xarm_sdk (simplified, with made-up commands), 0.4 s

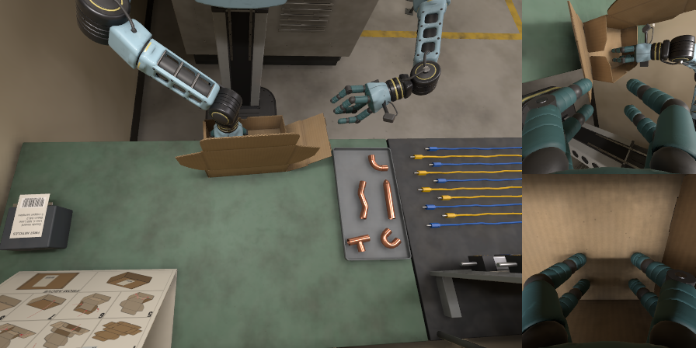R 471 -45 17, 0 0 -100, 6 -100 0, 51, tips 18 -34 131, 19 33 131, -19 33 131, -19 -33 131. L 431 278 154, 12 -86 -49, -10 -50 86, 39, tips 19 28 131, 19 -28 131, -19 -28 131, -19 28 131. Base. Camera 829 -11 795, -31 8 -95, 5 100 6
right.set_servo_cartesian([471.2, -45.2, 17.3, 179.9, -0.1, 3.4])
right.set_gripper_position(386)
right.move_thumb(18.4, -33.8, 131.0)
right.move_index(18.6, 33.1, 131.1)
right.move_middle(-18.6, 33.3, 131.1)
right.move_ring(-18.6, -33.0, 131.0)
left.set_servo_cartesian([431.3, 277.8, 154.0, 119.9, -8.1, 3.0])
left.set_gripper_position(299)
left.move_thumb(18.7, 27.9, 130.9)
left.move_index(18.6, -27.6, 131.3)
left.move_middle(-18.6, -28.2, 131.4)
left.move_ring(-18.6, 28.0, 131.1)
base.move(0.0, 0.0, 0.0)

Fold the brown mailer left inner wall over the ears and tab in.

right.set_servo_cartesian([471.5, -45.5, 8.0, 180.1, 0.1, 3.5])
right.set_gripper_position(272)
right.move_thumb(18.4, -30.8, 131.0)
right.move_index(18.6, 31.1, 131.2)
right.move_middle(-18.6, 30.5, 132.0)
right.move_ring(-18.6, -35.0, 131.9)
left.set_servo_cartesian([462.3, 296.6, 68.3, 109.7, -11.2, 3.3])
left.move_thumb(18.7, 28.0, 131.3)
left.move_index(18.6, -27.7, 131.3)
left.move_middle(-18.6, -28.0, 131.4)
left.move_ring(-18.6, 27.9, 131.7)
base.move(0.0, -0.1, 0.0)
